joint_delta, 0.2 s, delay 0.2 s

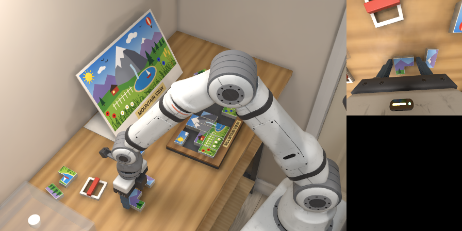R joints -31 32 112 0 36 18, 480 255 21, 0 0 -100, 22 -98 0, 67. Torso joints 493. Base. Camera -88 724 1136, 45 -52 -73, -75 -66 0

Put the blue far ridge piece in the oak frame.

R500500500500500500484 B500500500
